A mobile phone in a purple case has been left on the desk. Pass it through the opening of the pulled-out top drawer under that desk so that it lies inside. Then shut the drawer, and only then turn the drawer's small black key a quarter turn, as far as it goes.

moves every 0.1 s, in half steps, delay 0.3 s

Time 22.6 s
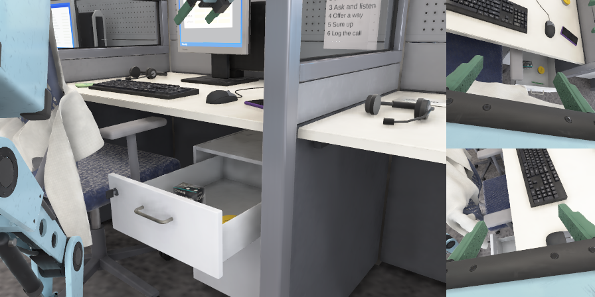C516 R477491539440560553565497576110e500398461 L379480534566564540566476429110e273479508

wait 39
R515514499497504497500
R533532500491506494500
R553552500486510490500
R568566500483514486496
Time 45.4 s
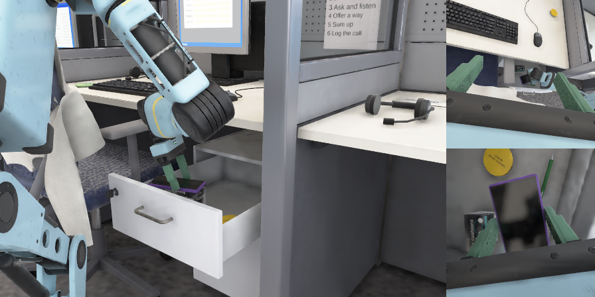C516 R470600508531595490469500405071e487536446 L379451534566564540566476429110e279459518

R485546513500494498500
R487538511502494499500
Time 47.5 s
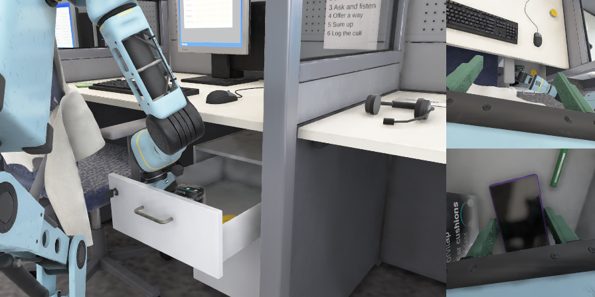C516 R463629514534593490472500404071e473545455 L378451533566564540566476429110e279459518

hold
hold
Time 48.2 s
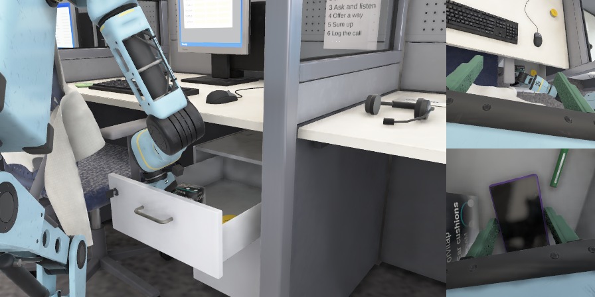C516 R463629514534593490472500404078e473545455 L379451534566564540566476429110e279459518

hold
R500484500500496500500
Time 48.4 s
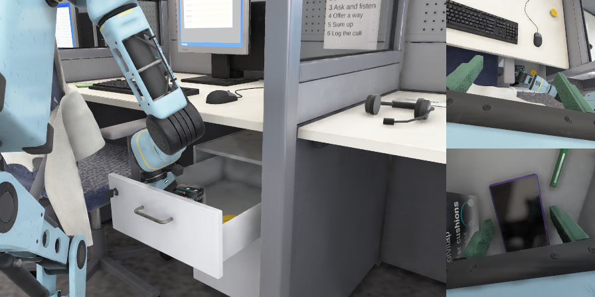C516 R462628514534593490472500404086e473546455 L379451534566564540566476429110e279459518

R498462500498492501500
R496440499498486501500
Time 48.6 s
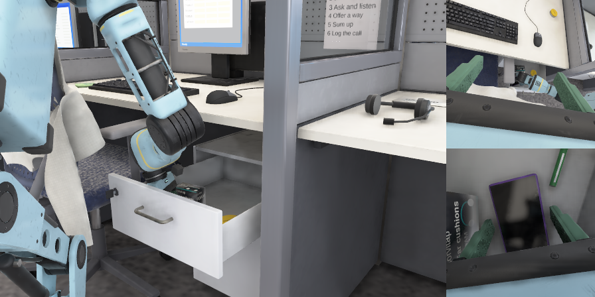C516 R462628514534593490472500404086e473546455 L379451534566564540566476429110e279459518

R494426499496480501500
R491416494494474499500
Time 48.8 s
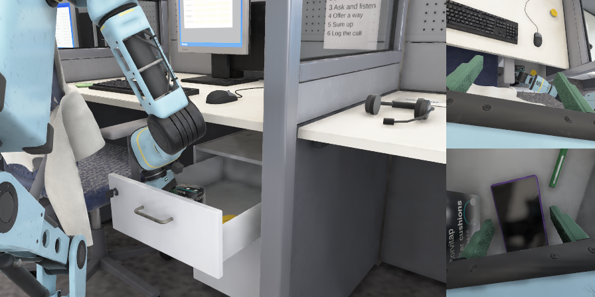C516 R462626514535593490474500403086e474545455 L379451534566564540566476429110e279459518

R487412487495468497483
R482418479497464495500
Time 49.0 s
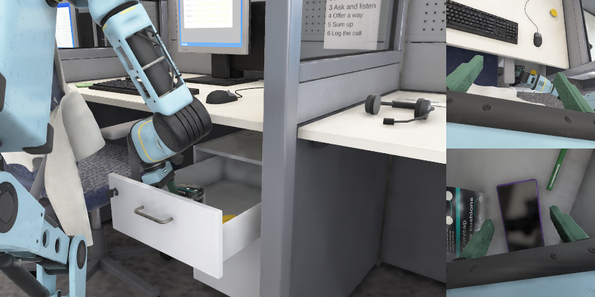C516 R462618514535593492480499402086e477544454 L379451534566564540566476429110e279459518

R477426476499462494474
R474436471500464492500
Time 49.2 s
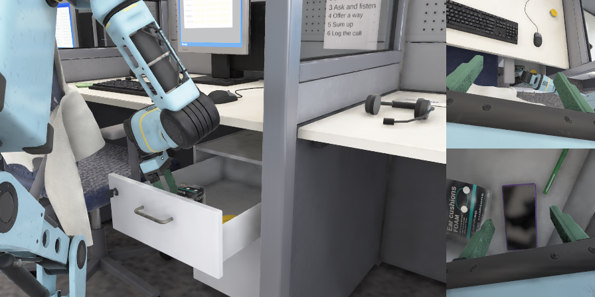C516 R460606512537593495494497400079e483540453 L379451534566564540566476429110e279459518

R469444466502464490482
R462456460504464491500
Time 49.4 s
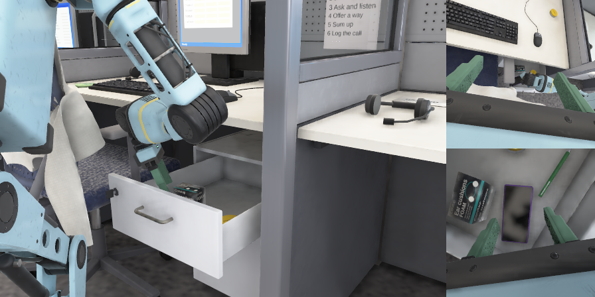C516 R458599510539592499505497400062e485538453 L379451534566564540566476429110e279459518

R457470455504464491480
R452484450506462493500
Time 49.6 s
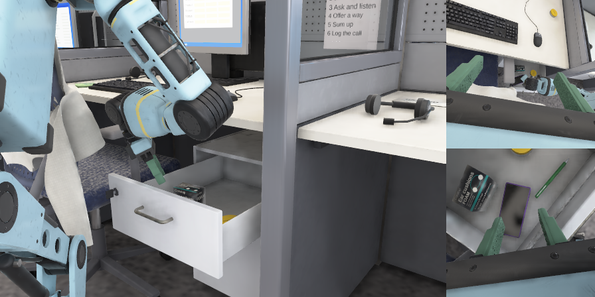C516 R454591506542591507522497403039e489535452 L379451534566564540566476429110e279459518

R451496447506462493477
R456512453506464493500
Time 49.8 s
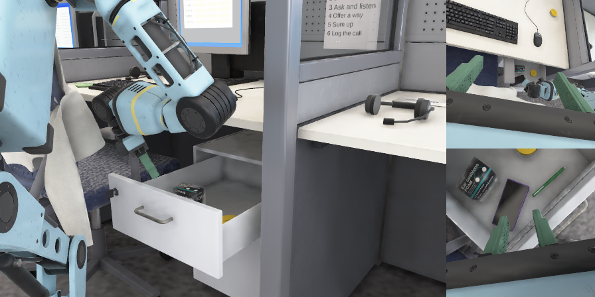C516 R449588501544589514535498406023e490535451 L379451534566564540566476429110e279459518

R462526462508464494500
R473540475508464494500
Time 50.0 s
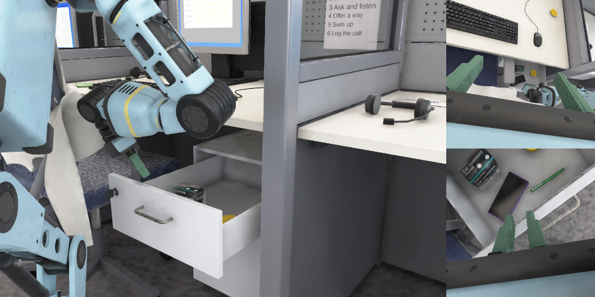C516 R445587497543588521546499411012e490535450 L379451534566564540566476429110e279459518

R484550488506466493500
R496550501505472495500
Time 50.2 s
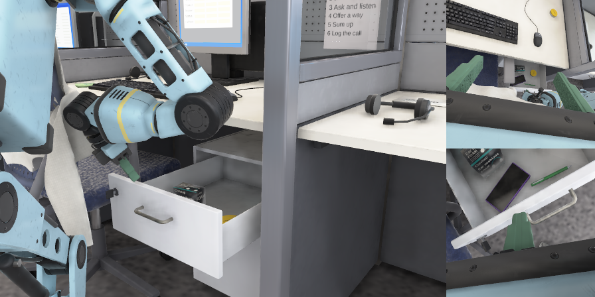C516 R441589492542586529557499418000e489535448 L379451533566564540566476429110e279459518

R504542509505478497500
R512526517505488497500
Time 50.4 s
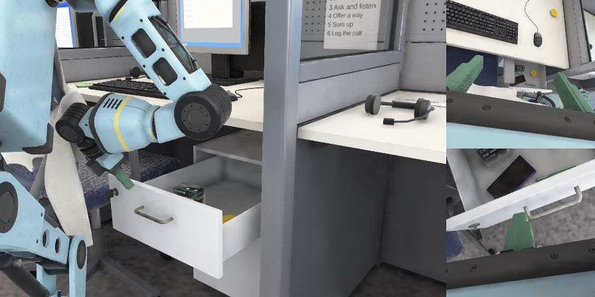C516 R438595489540583539570500429000e489535447 L379451533566564540566476429110e279459518

R519508525505496495500
R522500528508500494500
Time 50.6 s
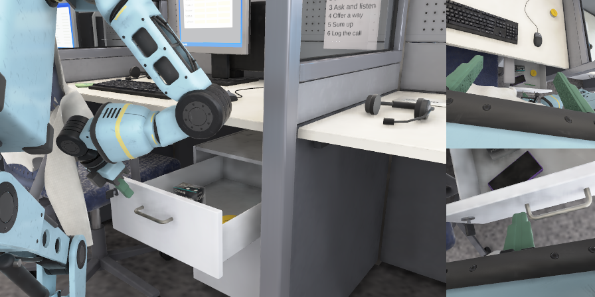C516 R438600490537582544576500435000e490535447 L379451534566564540566476429110e279459518

R526500531508500492500
R538500546513502489500
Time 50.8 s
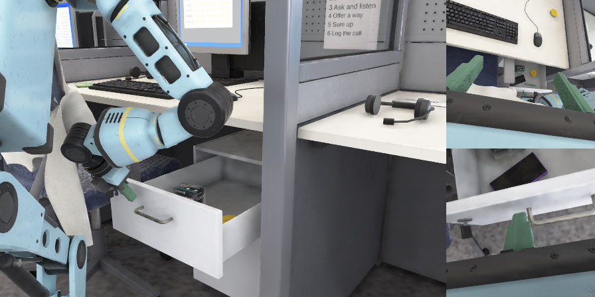C516 R440601493538580546577500437000e490534448 L379451533566564540566476429110e279459518

R551500561518502486500
R563498574520502484500
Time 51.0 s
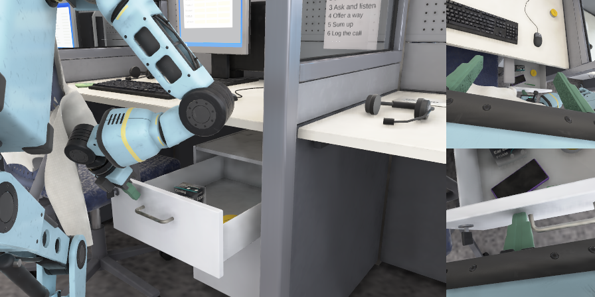C516 R441601495540578548577500437000e491534449 L379451533566564540566476429110e279459518

R567498582523500481500
R571498584523500479500
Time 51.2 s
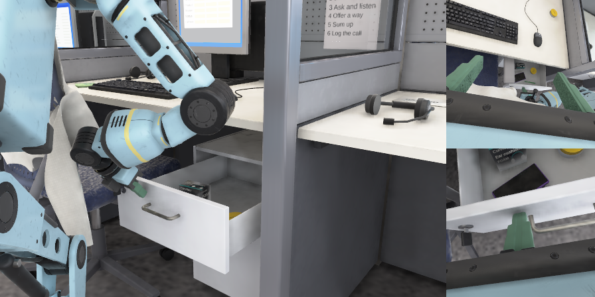C516 R447601502544572553577500436000e492534451 L379451533566564540566476429110e279459518

R571498584523502481500
R569498582523502483500
